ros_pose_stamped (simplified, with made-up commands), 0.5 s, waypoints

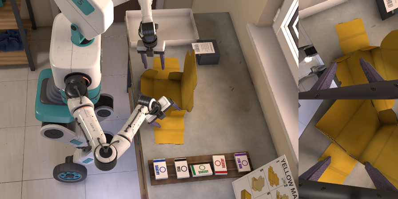R 461 -214 49, 47 25 -84, 73 42 54, 116. L 404 41 117, 19 -2 -98, 96 -21 19, 76. Base. Camera 203 -1147 1613, 9 55 -83, 100 -5 7
right_pose: {position: {x: 0.4612, y: -0.2139, z: 0.0489}, orientation: {x: 0.485, y: 0.829, z: 0.237, w: 0.148}}
right_gripper: {position: 0.1157}
left_pose: {position: {x: 0.4042, y: 0.0411, z: 0.1174}, orientation: {x: 0.775, y: 0.624, z: 0.068, w: 0.069}}
left_gripper: {position: 0.0763}
base: {forward: 0.0000, left: 0.0000, turn_left: 0.000}

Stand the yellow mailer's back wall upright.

right_pose: {position: {x: 0.4576, y: -0.2147, z: 0.0336}, orientation: {x: 0.492, y: 0.831, z: 0.224, w: 0.133}}
right_gripper: {position: 0.1164}
left_pose: {position: {x: 0.3907, y: 0.0438, z: 0.1056}, orientation: {x: 0.710, y: 0.696, z: 0.072, w: 0.075}}
base: {forward: 0.0000, left: 0.0000, turn_left: 0.001}
